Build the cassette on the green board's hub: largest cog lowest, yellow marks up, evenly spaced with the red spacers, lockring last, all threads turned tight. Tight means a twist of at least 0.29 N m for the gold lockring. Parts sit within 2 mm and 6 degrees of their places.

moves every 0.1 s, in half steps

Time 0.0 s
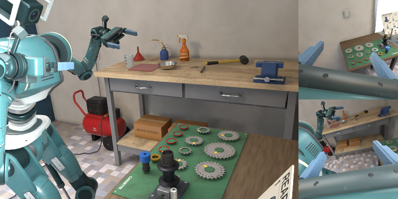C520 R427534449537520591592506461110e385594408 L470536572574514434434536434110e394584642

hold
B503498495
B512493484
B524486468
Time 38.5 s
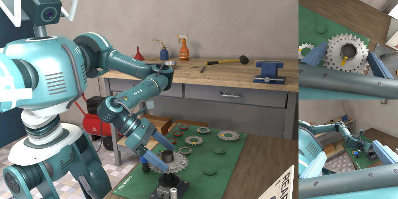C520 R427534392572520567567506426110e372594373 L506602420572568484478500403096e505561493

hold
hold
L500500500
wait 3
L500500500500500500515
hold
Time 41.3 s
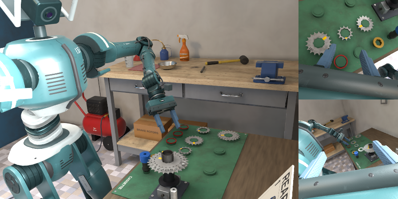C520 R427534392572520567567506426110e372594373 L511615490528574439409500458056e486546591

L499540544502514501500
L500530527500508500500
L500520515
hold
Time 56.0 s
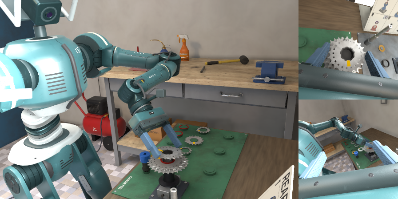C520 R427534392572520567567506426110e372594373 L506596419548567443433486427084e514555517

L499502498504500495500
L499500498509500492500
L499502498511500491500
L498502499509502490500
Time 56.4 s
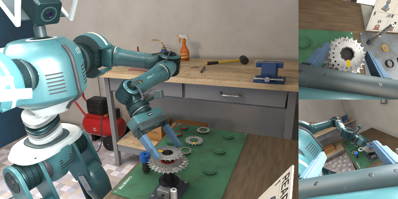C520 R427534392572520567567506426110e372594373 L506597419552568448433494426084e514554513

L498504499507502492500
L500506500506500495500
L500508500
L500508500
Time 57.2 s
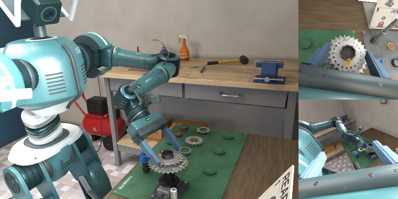C520 R427534392572520567567506426110e372594373 L506600419554568450432500426084e513554511

L500508500
L500508500
hold
hold
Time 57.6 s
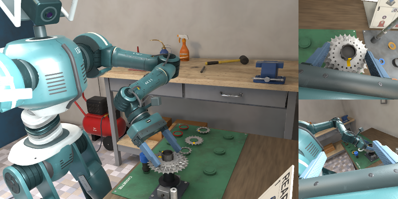C520 R427534392572520567567506426110e372594373 L506601419554567450432500426084e513555511

L500502500500500500515
hold
hold
hold
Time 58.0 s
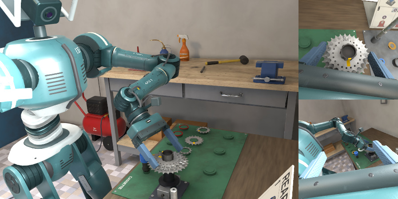C520 R427534392572520567567506426110e372594373 L506602419554567450432500426099e513555511

L500498500
L509490498
L521478498500500500460
L537470509502502501460
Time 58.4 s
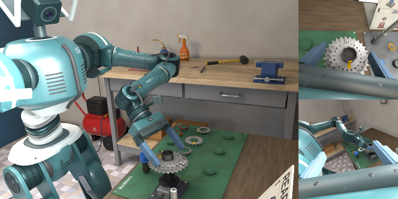C520 R427534392572520567567506426110e372594373 L508599419554567450432500426094e513554512

L546464527502502501462
L545472560
L538484587501502502500
L527498602
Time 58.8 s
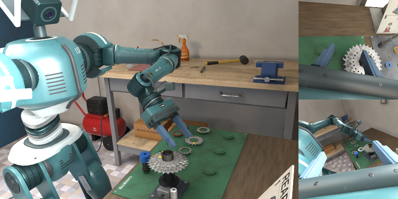C520 R427534392572520567567506426110e372594373 L517594431553569450431500427058e516549528

L517510608503502503500
L510520612
L506526611504502501500
L502530609504502501500
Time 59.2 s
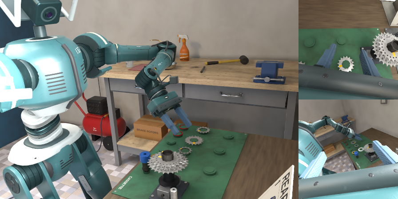C520 R427534392572520567567506426110e372594373 L520596452551570450430500428056e512549554

L500532609503502503500
L498536608
L497538606501502502500
L495542605503502503500
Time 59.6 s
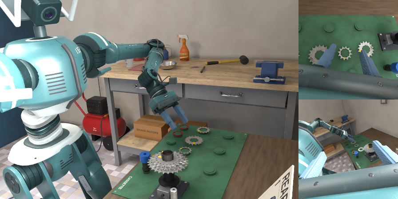C520 R427534392572520567567506426110e372594373 L519605479549572451429500430056e498548579

L495544605503502503500
L498544597503502503500
L498544589
L499540573502502501500
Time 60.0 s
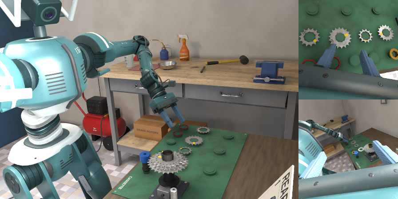C520 R427534392572520567567506426110e372594373 L518614500547574451428500431056e480545595

L498534554502502501500
L500526535
L502518521
L501510511
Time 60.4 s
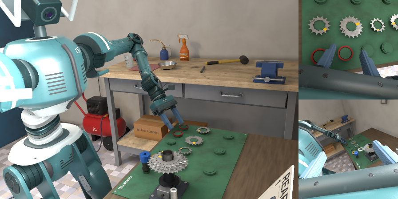C520 R427534392572520567567506426110e372594373 L518620509546574451427500431056e474543599

hold
L500500500
hold
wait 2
L504512495
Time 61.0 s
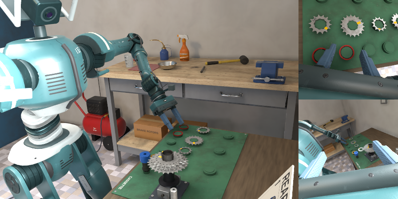C520 R427534392572520567567506426110e372594373 L518620510546574452428500431056e474542599

L509524490
L507528490
L504524495
L501516498
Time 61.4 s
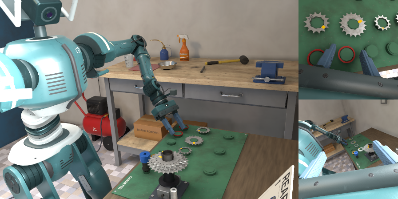C520 R427534392572520567567506426110e372594373 L520626508546574452427500431056e478545596

L500508500500498500477
L500504500
hold
hold
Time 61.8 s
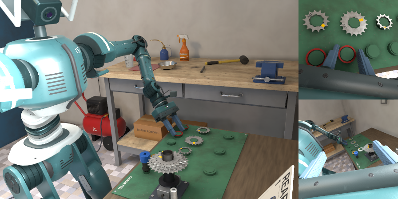C520 R427534392572520567567506426110e372594373 L520627508547574452428500431041e479545596

hold
hold
L500498500500500500492
L500490500
L501480496
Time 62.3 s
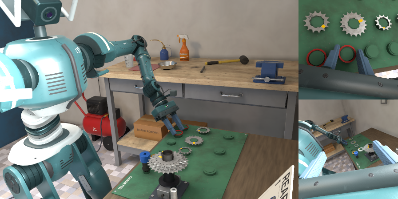C520 R427534392572520567567506426110e372594373 L520626508547574452428500431040e479545596

L499466489499500502500
L499452477
L499440456499500502500
L499436435497500503500
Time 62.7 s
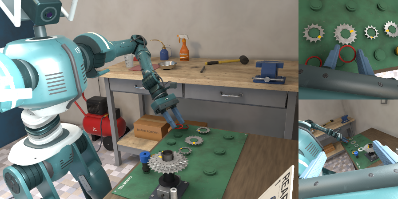C520 R427534392572520567567506426110e372594373 L519616502546575452428499430040e479544596

L496438415497498503500
L495444400497498503500e584508436
L493450391495500503500e591504415
L496458390495498503500e588502403
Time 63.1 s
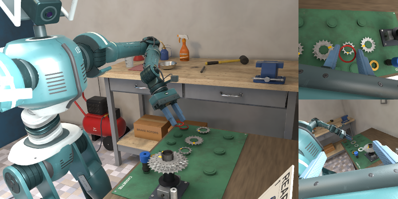C520 R427534392572520567567506426110e372594373 L518602478544574450429495430040e495546582

L492464389497498503500e583498393
L490468388497498503500
L489472386495498503500
L487476385494500505500
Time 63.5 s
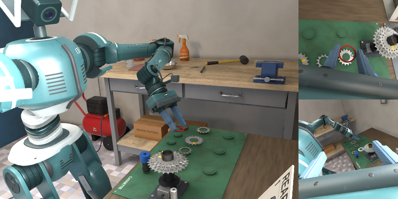C520 R427534392572520567567506426110e372594373 L517597457543574449430492429040e511546557

L483480384494500505500
L480484387
L478488395497498503500
L476492407
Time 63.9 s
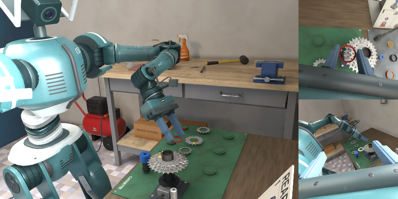C520 R427534392572520567567506426110e372594373 L512593430541574447431488428040e516546531

L474500427498500501500
L474504448
L478504468498500501500
L486504485
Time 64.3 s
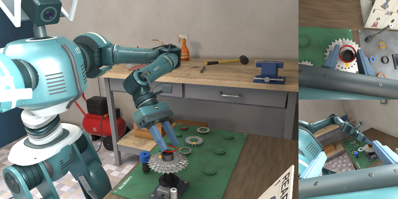C520 R427534392572520567567506426110e372594373 L507594420541574447431487428040e515548518

L493504496
hold
hold
hold
L498502501
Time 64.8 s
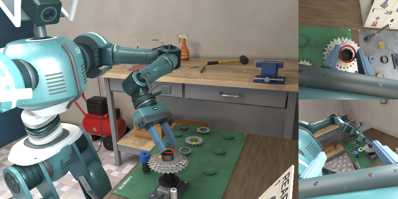C520 R427534392572520567567506426110e372594373 L506594419541574446431486429040e515548517

L498506501
L498508501499502502500
L499508502
hold
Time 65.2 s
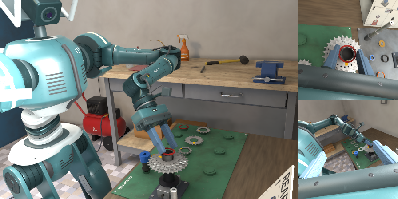C520 R427534392572520567567506426110e372594373 L506595420540574446431485429040e515549517

L500502500
L499502498
hold
L499500498501500498500
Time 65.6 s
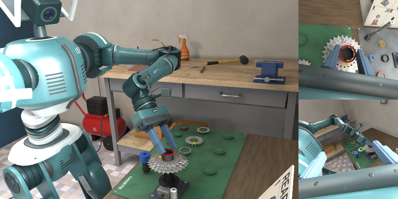C520 R427534392572520567567506426110e372594373 L506596419540574446431485429040e515549517

L498500499504500493500
L498502499509500490500
L498502499511498491500
L498504499511498493500
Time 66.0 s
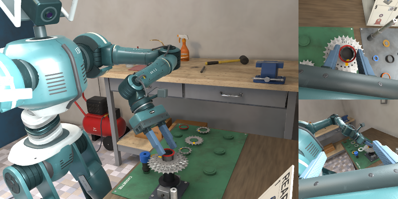C520 R427534392572520567567506426110e372594373 L505596419545574450431494428040e514548513

L500506500508500494500
L500508500506502495500
L500512500
L500510500
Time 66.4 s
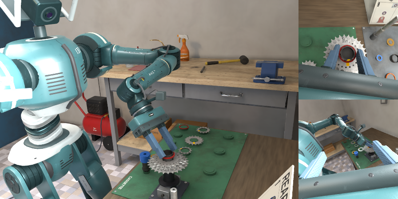C520 R427534392572520567567506426110e372594373 L506598419547575453430499428040e514548511

L500510500
L500510500
L500512500
L500510500
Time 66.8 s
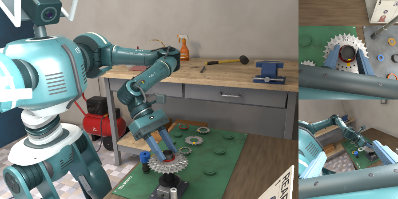C520 R427534392572520567567506426110e372594373 L506600419547575453430499428040e514549511

hold
hold
L498502499500500500516
hold
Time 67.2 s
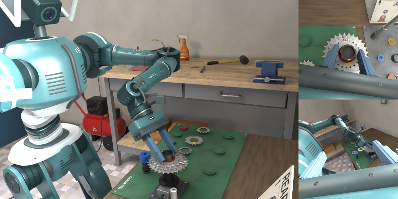C520 R427534392572520567567506426110e372594373 L505600419547575453430499428049e514549511

hold
hold
L503496505500498500532
L505484512500496500500
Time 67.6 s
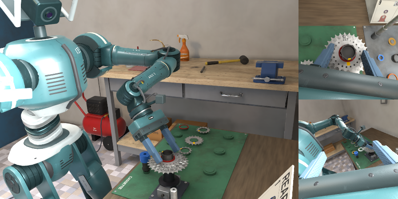C520 R427534392572520567567506426110e372594373 L505600420548575453431499428064e514549511

L511470524500490500500
L518464543500478500500
L526468566498464499500
L533484590498450499500e507488533
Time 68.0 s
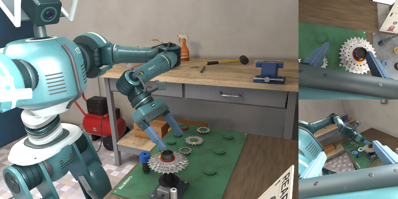C520 R427534392572520567567506426110e372594373 L509594429555574461443499418088e515546516

L539502606500442500500
L542518611501438498500
L541532613501436498500
L541540613501436498500
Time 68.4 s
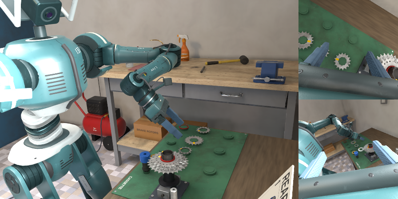C520 R427534392572520567567506426110e372594373 L518596453567574489485499401088e516548525

L540548610502436499500e500508534
L539554606502436499500e501484523
L536554601501438498500e501480523
L534556594501442498500e499502525
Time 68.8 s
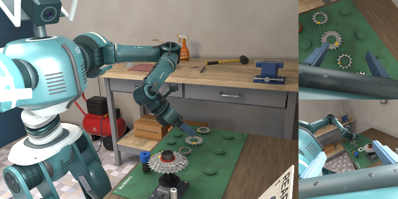C520 R427534392572520567567506426110e372594373 L527609478564572525537499407088e516547532

L530556580502450501500e497516522
L523552563502460501500e496526520
L515542546500474500500e495526517
L510530530500486500500e496518513
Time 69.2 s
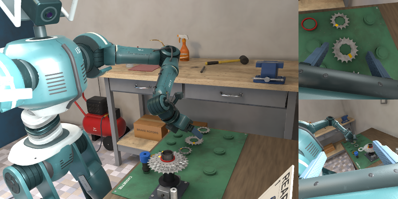C520 R427534392572520567567506426110e372594373 L531619491556572541560500420088e515552536

L505520516e498506506
Le499502502
L502502501
hold
hold
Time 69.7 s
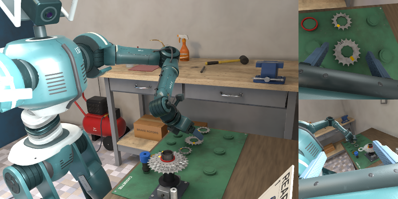C520 R427534392572520567567506426110e372594373 L532621493555572542561500420088e515553538

L507512504
L512524508
L512526508
L507522504
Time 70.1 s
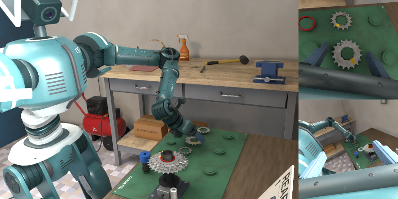C520 R427534392572520567567506426110e372594373 L534625494555572542561500421088e515554538

L504514501
L500508500500502500476
L500504500
L500502500500500500500
